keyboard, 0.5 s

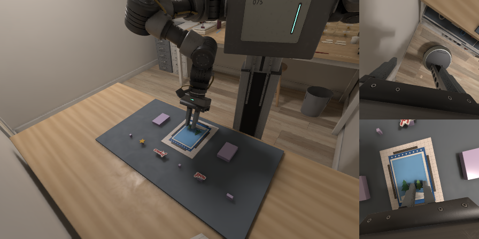R 9 479 547, -23 93 -30, -79 0 62, 20. L 666 240 440, 0 100 0, -92 0 40, 110. Camera 516, -5 64 77, 100 8 0

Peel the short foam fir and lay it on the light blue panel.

R> f6 s1 e2 z4
